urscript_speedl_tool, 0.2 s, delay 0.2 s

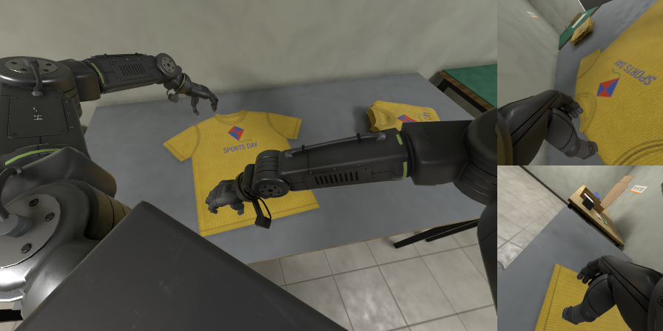R -54 479 190, 0 100 0, -99 0 12, 51, tips 13 8 105, 17 71 105, 4 72 105, -10 72 102, -23 73 92. L -162 479 584, -2 100 6, -93 1 -36, 51, tips 13 -8 105, 17 -71 105, 4 -71 105, -10 -72 102, -23 -73 92. Base. Head 30 55. Camera 560, 0 82 57, 100 0 0

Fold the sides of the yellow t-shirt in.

speedl(in_tool([-0.001, 0.009, 0.060, 0.00, -0.01, -0.44]), a=5) # right
rq_move(118) # right
set_thumb([0.000, 0.030, -0.003]) # right
set_index([0.000, -0.021, 0.000]) # right
set_middle([0.000, -0.011, 0.000]) # right
set_ring([0.000, -0.005, 0.000]) # right
set_little([0.000, 0.000, 0.000]) # right
speedl(in_tool([0.000, 0.002, 0.061, 0.01, -0.02, 0.14]), a=5) # left
rq_move(117) # left
set_thumb([0.000, -0.006, 0.000]) # left
set_index([0.000, 0.005, 0.000]) # left
set_middle([0.000, 0.008, 0.000]) # left
set_ring([0.000, 0.000, 0.000]) # left
set_little([0.000, 0.000, 0.000]) # left
set_base([0.000, 0.000, 0.00])
set_head([0.00, 0.00])
